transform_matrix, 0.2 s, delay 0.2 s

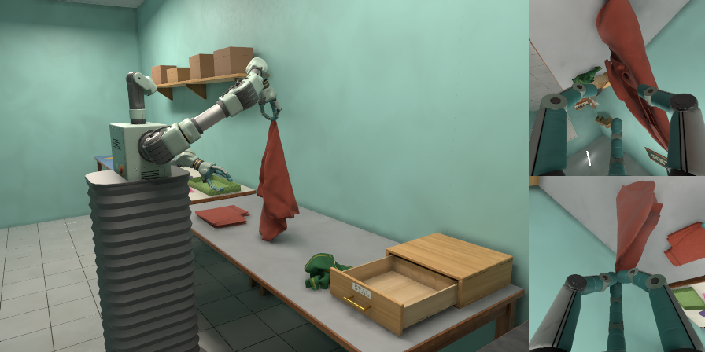R 616 -106 600, 41 7 -91, -25 97 -4, 0, tips 0 -7 142, 8 3 143, -6 2 142. L 436 60 295, 57 -68 -47, 77 64 0, 66, tips 0 41 146, 35 -20 147, -35 -21 147. Base. Camera -366 -1632 691, 51 84 -20, 85 -52 -3
right matrix: -0.874 -0.253 0.414 0.616 -0.245 0.967 0.072 -0.106 -0.419 -0.039 -0.907 0.600; gripper: 0.000; thumb: 0.000 -0.007 0.142; index: 0.008 0.003 0.143; middle: -0.006 0.002 0.142
left matrix: -0.304 0.765 0.568 0.436 0.359 0.644 -0.675 0.060 -0.882 -0.001 -0.470 0.295; gripper: 0.066; thumb: 0.000 0.041 0.146; index: 0.035 -0.020 0.147; middle: -0.035 -0.021 0.147
base: 0.000 0.000 0.000

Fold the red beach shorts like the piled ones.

right matrix: -0.874 -0.253 0.415 0.615 -0.245 0.967 0.072 -0.106 -0.419 -0.039 -0.907 0.601; gripper: 0.028; thumb: 0.000 0.015 0.127; index: -0.022 -0.013 0.115; middle: 0.022 -0.013 0.116
left matrix: -0.303 0.765 0.568 0.436 0.359 0.644 -0.675 0.060 -0.882 -0.001 -0.470 0.295; thumb: 0.000 0.040 0.146; index: 0.035 -0.021 0.147; middle: -0.035 -0.020 0.147
